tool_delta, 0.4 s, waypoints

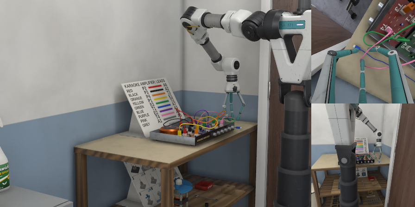R 422 448 2466, 6 100 -1, -87 5 48, 38, tips 0 -22 200, 22 10 200, -27 12 200. Base. Camera 1345, 0 15 99, 100 0 0

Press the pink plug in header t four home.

R504523472483499501506t500498500i501502500m497502500 B500500500
